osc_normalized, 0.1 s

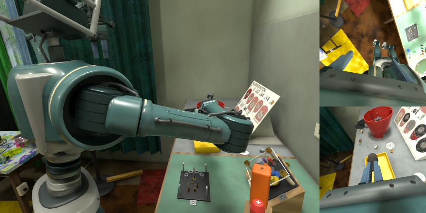R 620 -28 168, 55 58 -60, 72 -69 -1, 8. L 247 252 523, 0 0 -100, 0 -100 0, 110. Base. Camera -67 -610 541, 55 77 -30, 80 -60 -8

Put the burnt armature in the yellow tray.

[0.022, 0.025, -0.103, 0.029, -0.027, 0.012, 1.00, 0.000, 0.000, 0.000, 0.000, 0.000, 0.000, -1.00, 0.000, 0.000, 0.000]
